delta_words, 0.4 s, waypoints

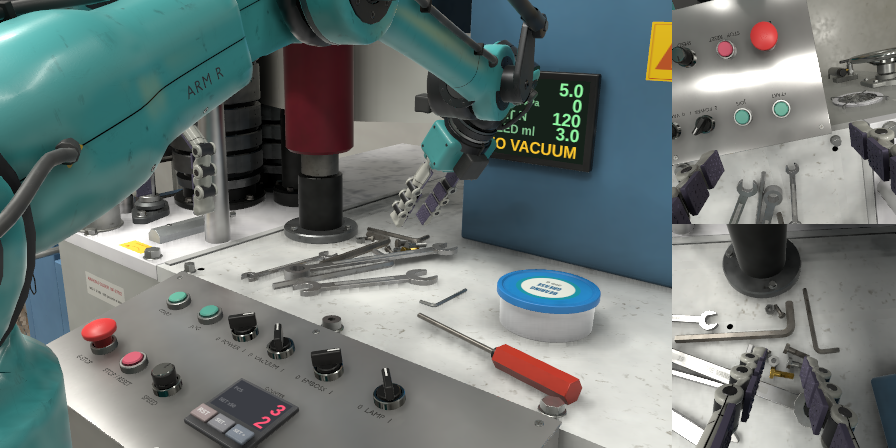R 113 288 994, -37 81 45, 85 10 52, 36. L -202 226 825, 0 100 0, -74 0 68, 116. Camera 354, 0 29 96, 100 1 0

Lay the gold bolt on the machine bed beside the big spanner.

R right 1 down 40 ccw 2 L tipaway 0
